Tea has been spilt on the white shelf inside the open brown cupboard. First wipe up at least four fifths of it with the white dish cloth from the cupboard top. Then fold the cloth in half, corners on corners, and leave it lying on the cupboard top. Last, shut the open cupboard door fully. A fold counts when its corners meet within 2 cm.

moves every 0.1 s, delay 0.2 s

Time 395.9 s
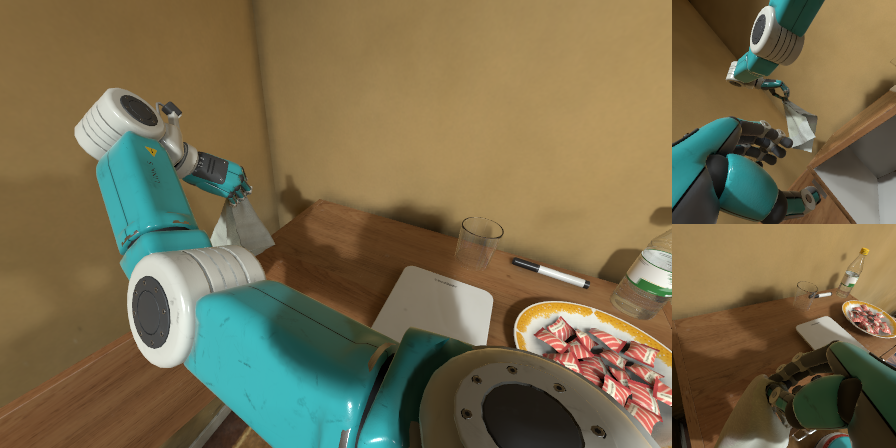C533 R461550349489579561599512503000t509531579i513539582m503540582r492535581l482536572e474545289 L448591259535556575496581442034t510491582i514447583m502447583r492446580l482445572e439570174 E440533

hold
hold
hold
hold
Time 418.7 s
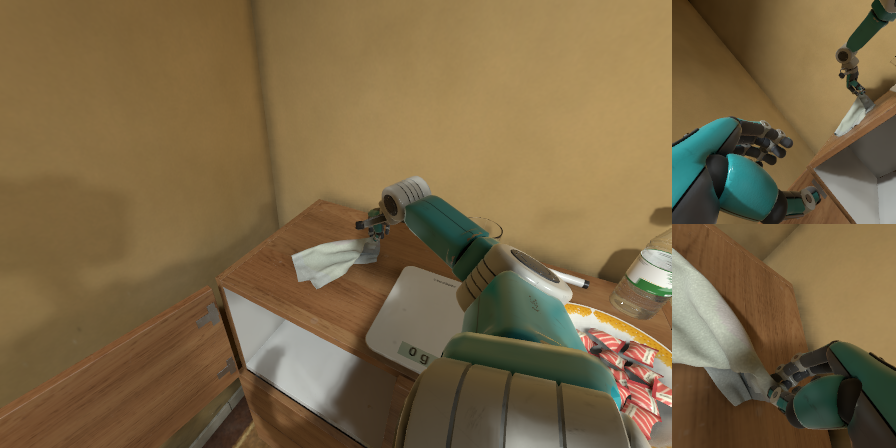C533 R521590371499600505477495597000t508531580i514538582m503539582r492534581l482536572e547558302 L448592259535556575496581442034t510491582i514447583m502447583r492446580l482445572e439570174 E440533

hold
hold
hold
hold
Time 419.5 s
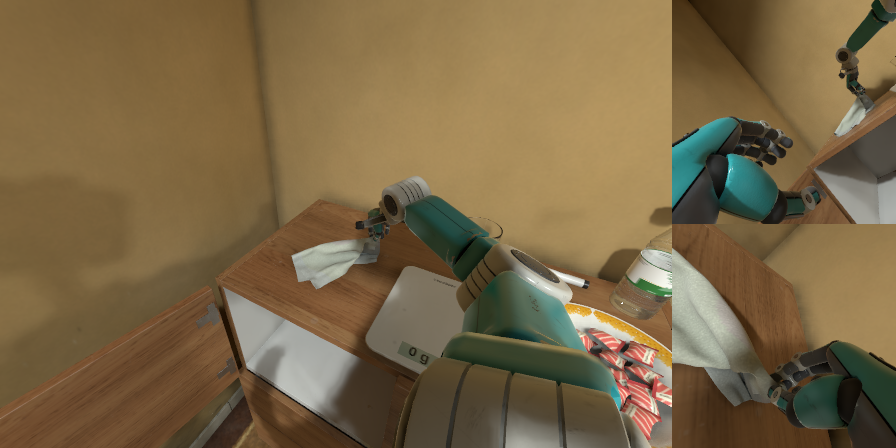C533 R521590371499600505477495597000t508531579i514538582m502540582r492534581l482536572e547558302 L448592259535556575496581442034t510491582i514447583m502447583r492446580l482445572e439570174 E440533

R502500498517497504500
R501500499517497504500
R500500499516497504500
R501501500515497504500
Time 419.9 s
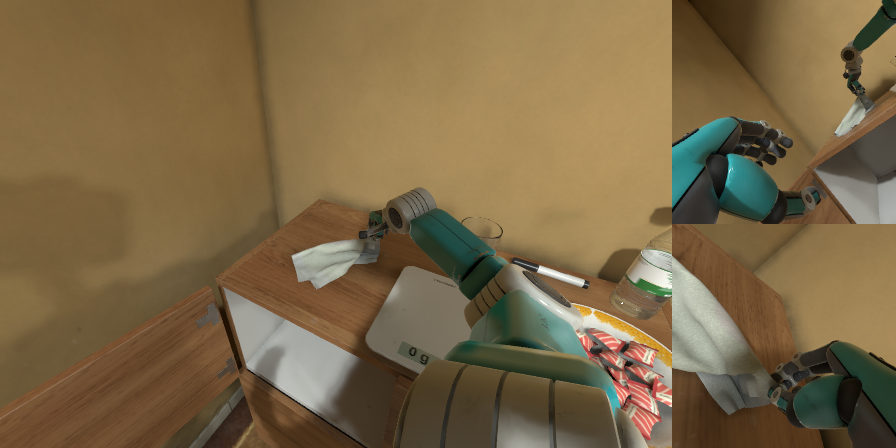C533 R521590372495598521475478594000t508531579i514538582m502540582r492534581l482536572e549563298 L448592259535556575496581442034t510491582i514447583m502447583r492446580l482445572e439570174 E440533

R501502502515498504500
R500503503513498504500
R499505505511498503500
R500505506509499503500
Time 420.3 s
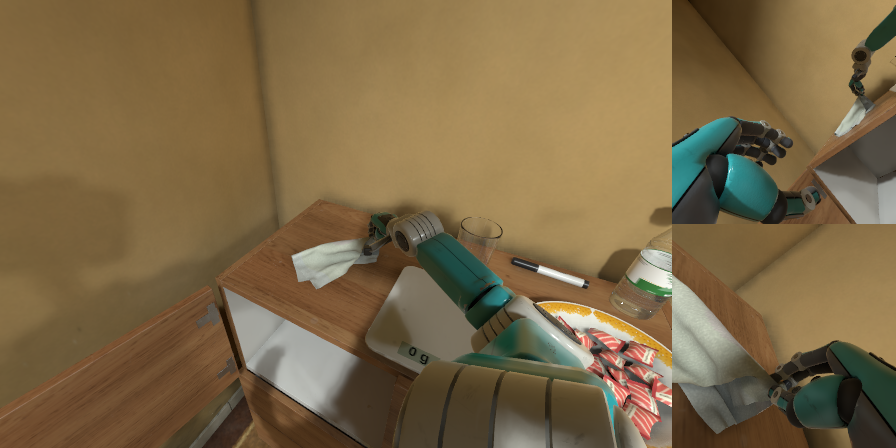C533 R521590373488590542473456586000t508531579i514538582m502539582r492534581l482536572e550569293 L448592260535556575496581442034t510491582i514447583m502447583r492446580l482445572e439570174 E440533

R499505508506499502500
R499504509504499501500
R499504510502499501500
R499504510
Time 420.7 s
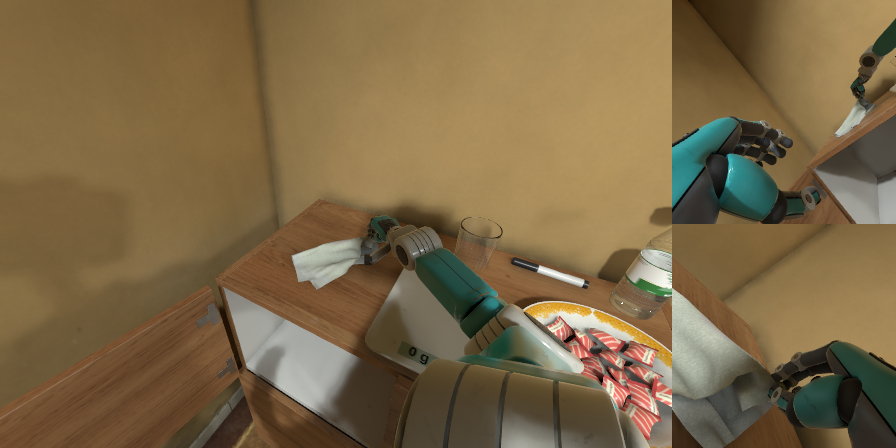C533 R520593376484583553473444579000t508531579i514538582m502539582r492534581l482536572e548571293 L448592260535556575496581442034t510491582i514447583m502447583r492446580l482445572e439570174 E440533

R497505511500499500500
R499503510
R503500506
hold
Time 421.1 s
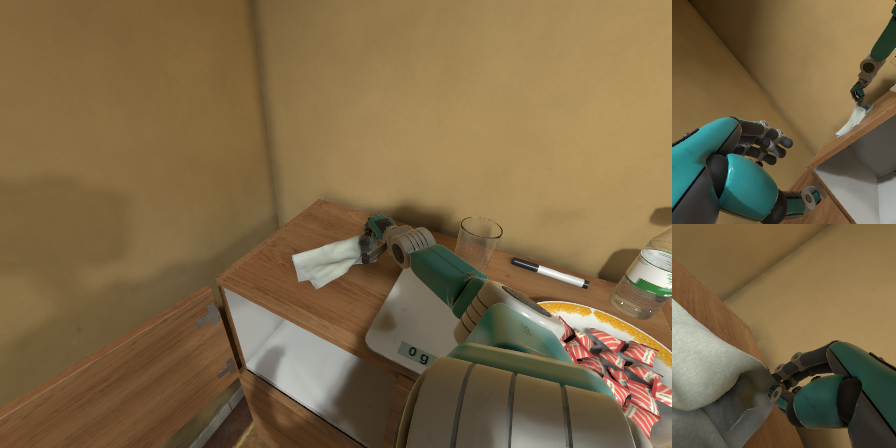C533 R519595382482582554472443577000t508532579i514538582m502539582r492534581l482536572e546566299 L448592260535556575496581442034t510491582i514447583m502447583r492446580l482445572e439570174 E440533

hold
hold
R500498498
Re500505499 L500499499e498501501
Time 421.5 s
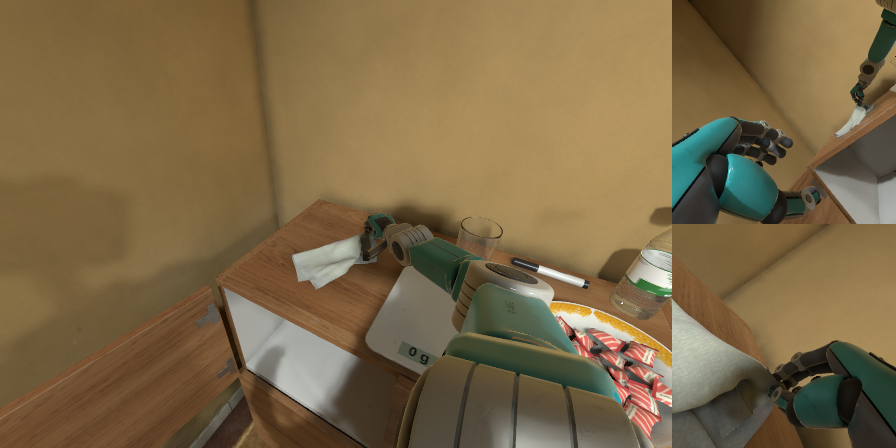C533 R520596383482582554472443577000t508532579i514538582m502540582r492534581l482536572e545562302 L448592259535556575496581442034t510491582i514447583m502447583r492446580l482445572e439570174 E440533

Re501510498 Le497504499
Re503513498 Le496507498
R501497499501500500500e504514499 Le495508498
Re503515499 Le494509498
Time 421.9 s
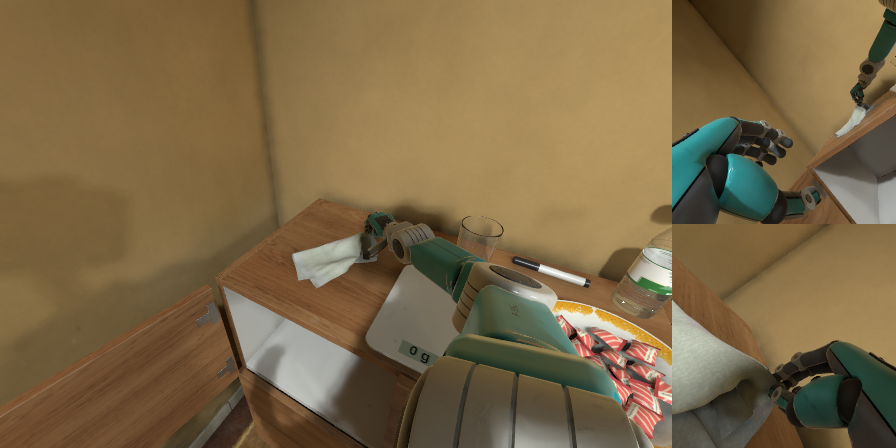C533 R520595383482582554472443577000t508532579i514538582m502540582r492534581l482536572e545563301 L448591259535556575496581441034t510491582i514447583m502447583r492446580l482445572e438569174 E440533

R500499498e503514499 Le495509498
Re502511500 Le496508499
Re501508500 L501500499e497506500
Le498503501
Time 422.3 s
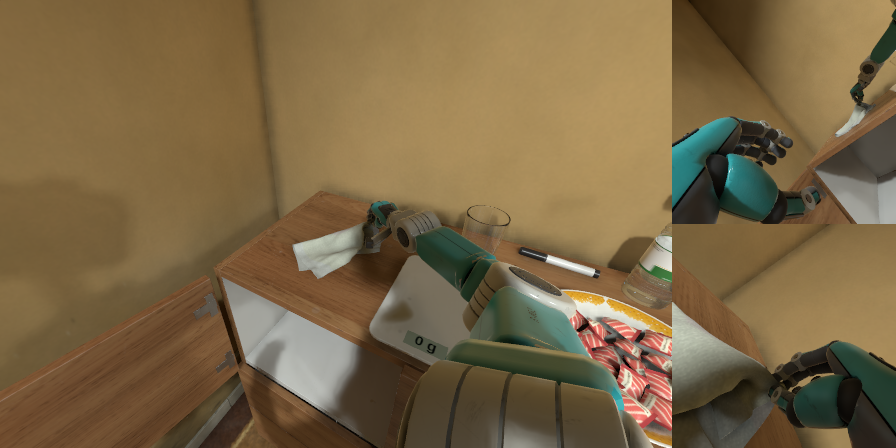C534 R520589384482582554471443577000t508532579i514538582m502540582r492534581l482536572e548563301 L449585259534556576497581441034t510491582i514447583m502447583r492446580l482445572e439567172 E440533

hold
hold
R500502501499501500500
R500504504498501499500
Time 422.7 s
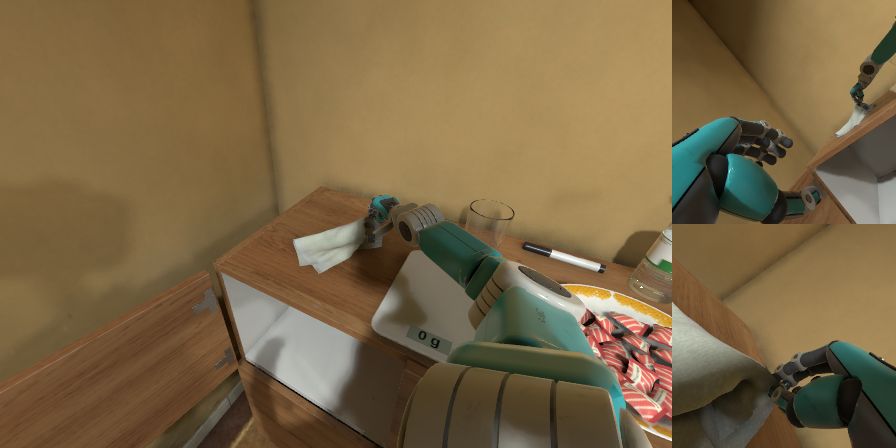C533 R518583383482582555472442577000t508532579i514538582m502540582r492534581l482536572e545560299 L445579259535556575496581442034t510491582i514447583m502447583r492446580l482445572e433563172 E440533

R500504506
R500503506499501499500
R500503505498501500500
R500504505498501500500
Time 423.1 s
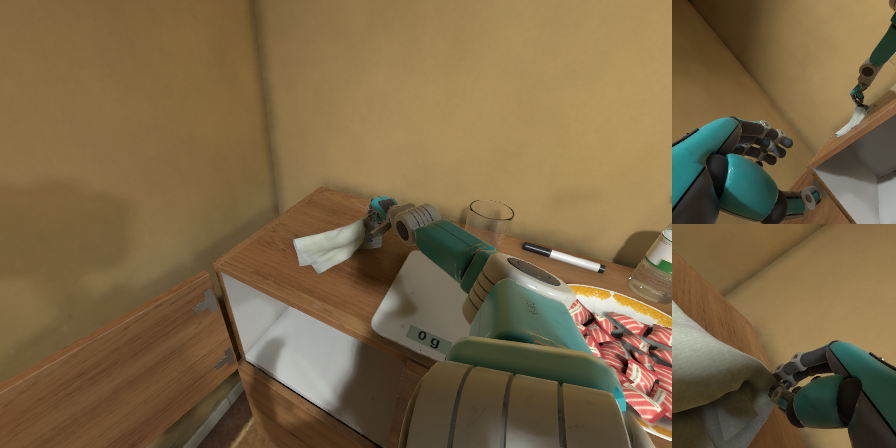C533 R517585385484583553472444578000t508532579i514538582m502540582r492534581l482536572e543558302 L445579259535556575496581442034t510491582i514447583m502447583r492446580l482445572e433563172 E440533

R501504504
R502503504499502499500
R503503505499502499500
R501504504
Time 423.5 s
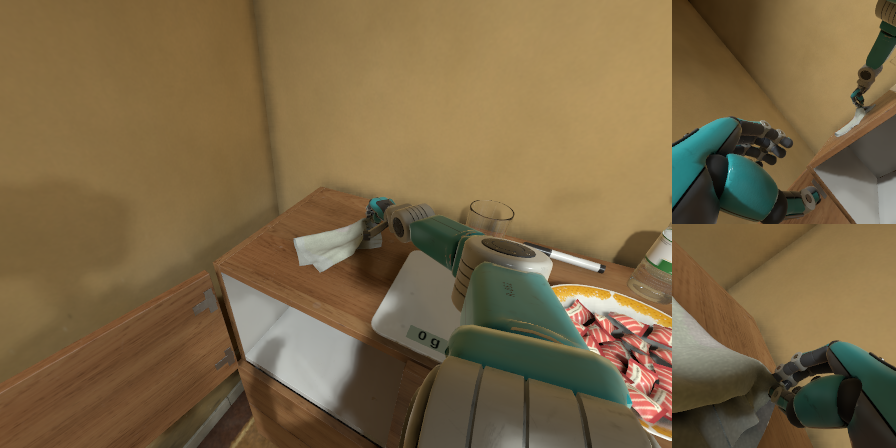C533 R517587388485584552473446580000t508532579i514538582m502540582r492534581l482536572e540554305 L445579259535556575496581442034t510491582i514447583m502447583r492446580l482445572e433563172 E440533

R500503501
hold
hold
R501499498
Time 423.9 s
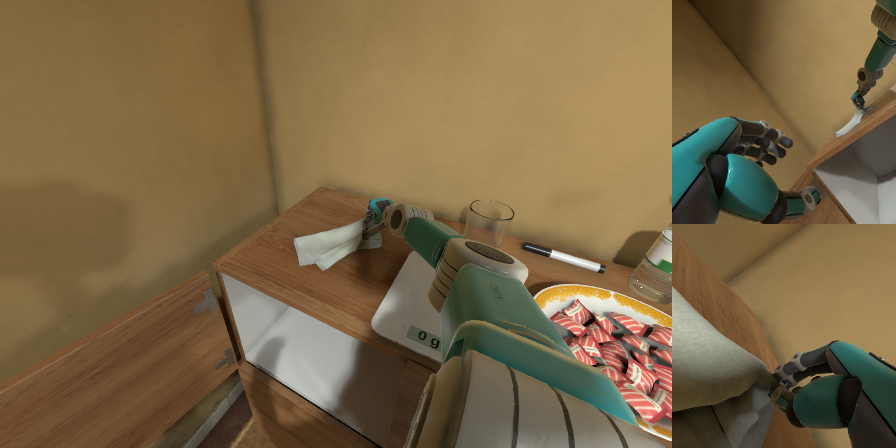C533 R518589390486585551475447581000t508532579i514538582m502540582r492534581l482536572e535557306 L445579259535556575496581442034t510491582i514447583m502447583r492446580l482445572e433563171 E440533

hold
hold
R502498496e505494501
R502499493e510489500
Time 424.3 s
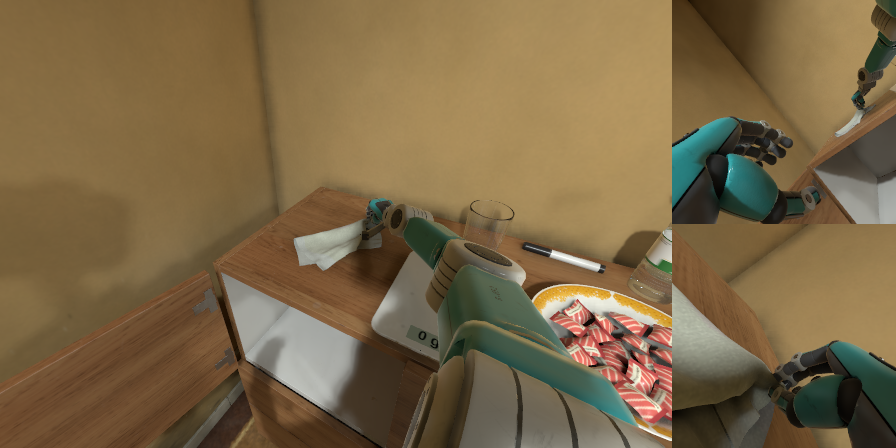C533 R518589390486585551474447581000t508532579i514538582m502540582r492534581l482536572e535557307 L445579259535556575496581442034t510491582i514447583m502447583r492446580l482445572e433563171 E440533

R502501492e509493498
R501501491e508499497
R500500491e508504494
R502499492e506507494
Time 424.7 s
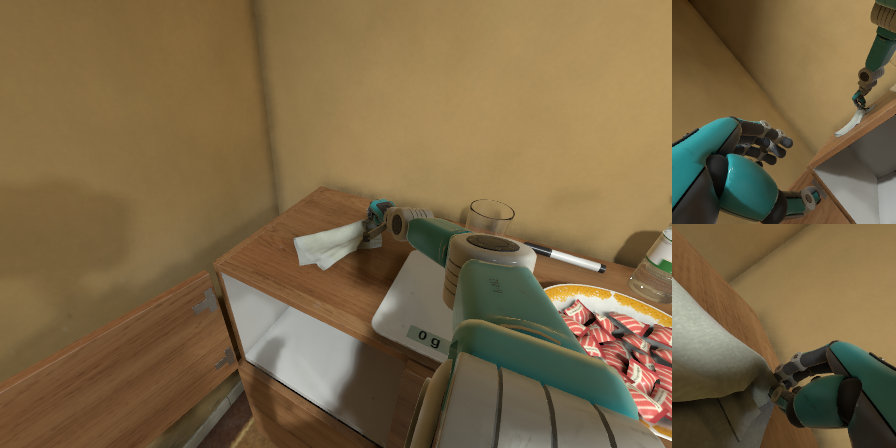C533 R518589388487585551474447581000t508532579i514538582m502540582r492534581l482536572e538554306 L446579259535556575496581442034t510491582i514447583m502447583r492446580l482445572e433563171 E440533

R503499493e505509494
R503499493e504508495
Re502505497
hold
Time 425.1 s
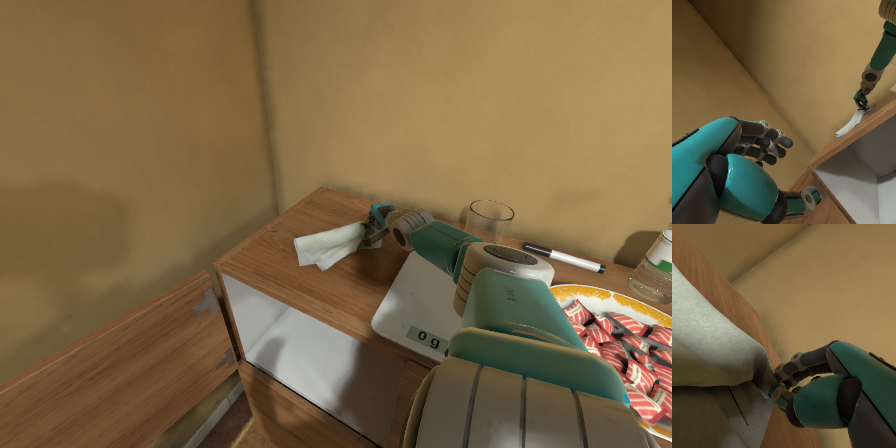C533 R518590386486585551474447581000t508532579i514538582m502540582r492534581l482536572e541556304 L445579259535556575496581442034t510491582i514447583m502447583r492446580l482445572e433563172 E440533

hold
hold
R500495498498500500500
R499490498497499499500
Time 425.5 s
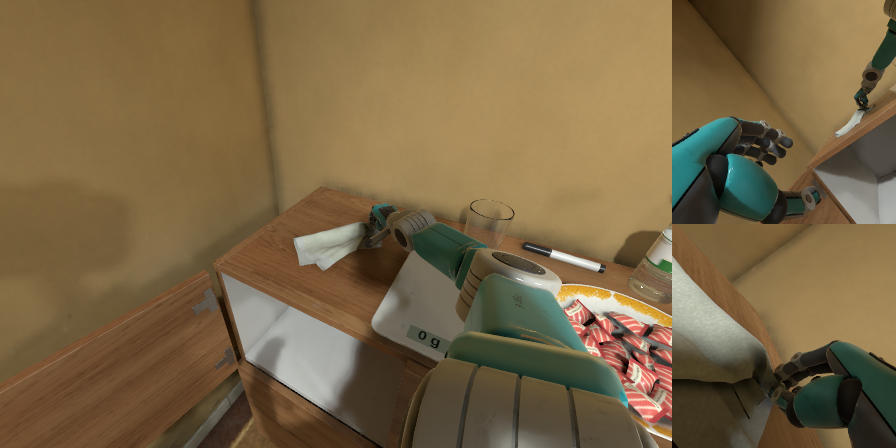C533 R519589385486585551474447581000t508532579i514538582m502540582r492534581l482536572e542557303 L445579259535556575496581442034t510491582i514447583m502447583r492446580l482445572e433563172 E440533

R499488499497499499500
R499489499497499499500
R499489498495500499500
R499489497494500498500
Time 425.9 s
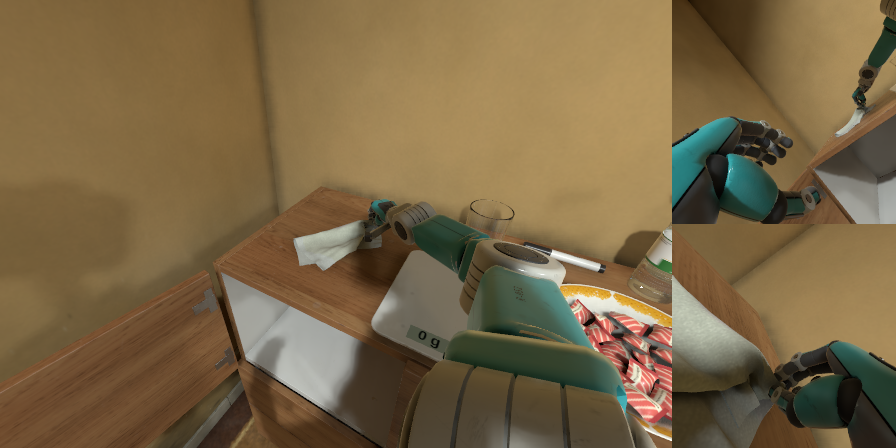C533 R518587385487587548473450582000t508532579i514538582m502540582r492534581l482536572e542554304 L445579259535556575496581442034t510491582i514447583m502447583r492446580l482445572e433563172 E440533

R499490496492500498500
R500490495491500498500
R500490494490500497500
R500491493490500496500
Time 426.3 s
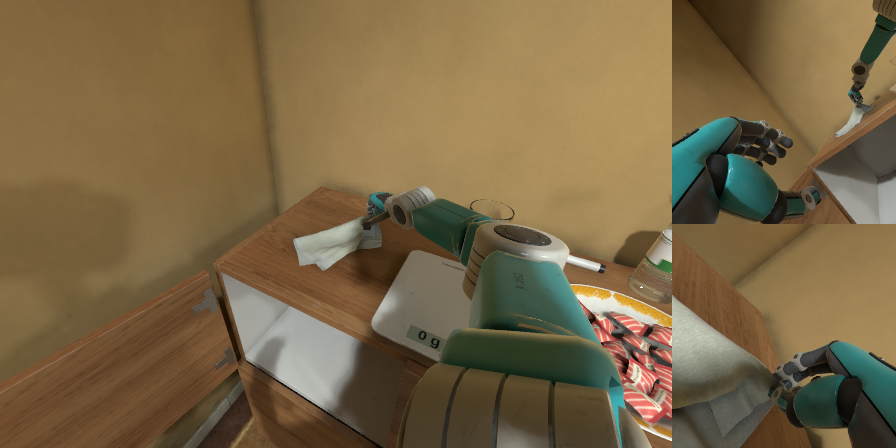C533 R517583385489591540472459587000t508532579i514538582m502540582r492534581l482536572e542549305 L445579259535556575496581442034t510491582i514447583m502447583r492446580l482445572e433563171 E440533

R500491493489501497500
R501491494490501497500
R501494495494500498500
hold
